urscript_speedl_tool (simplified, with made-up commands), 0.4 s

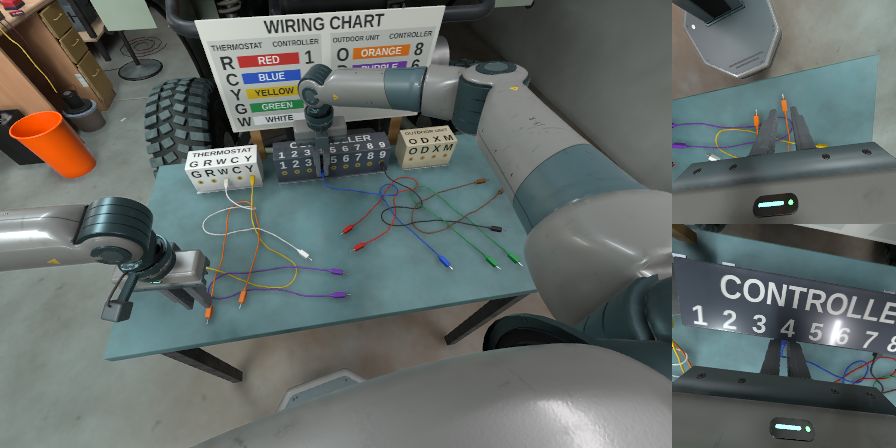R -40 585 607, 0 100 3, 99 0 16, 11. L -282 562 204, 0 100 0, -100 0 -9, 25. Base. Camera 632, 0 82 58, 100 0 0

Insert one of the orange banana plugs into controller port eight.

right: speedl(in_tool([-0.022, -0.001, 0.004, 0.00, -0.06, 0.00]), a=5)
right: rq_move(255)
left: speedl(in_tool([-0.004, 0.001, 0.100, 0.00, 0.00, 0.02]), a=5)
left: rq_move(206)
set_base([0.000, 0.000, 0.001])
